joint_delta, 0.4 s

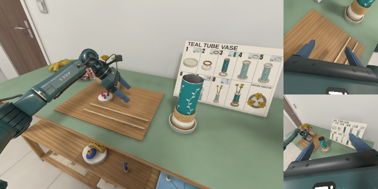R joints 30 91 36 118 -65 72 12, 342 -310 456, 83 48 -29, 51 -86 5, 110. L joints 64 45 -47 79 -83 82 -46, 571 207 94, 18 -63 -76, -96 -29 0, 94. Torso joints 251. Base. Head 14 34. Camera 115 22 417, 80 20 -56, 25 -97 0

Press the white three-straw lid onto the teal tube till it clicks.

L583481460296459605348500 B500500500
